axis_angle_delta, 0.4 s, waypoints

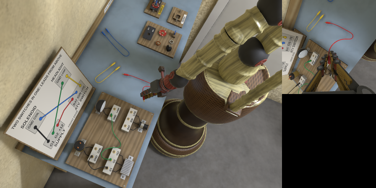R 389 280 1041, 38 6 -92, -76 -55 -35, 9. Base. Camera 368 780 2127, 3 -41 -91, -90 -40 15

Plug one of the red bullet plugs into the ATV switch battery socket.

position: -0.4 10.8 -1.0; rotation: -0.30 -0.48 0.83 42.0; gripper: 0.0
base: 0.0 0.0 0.0
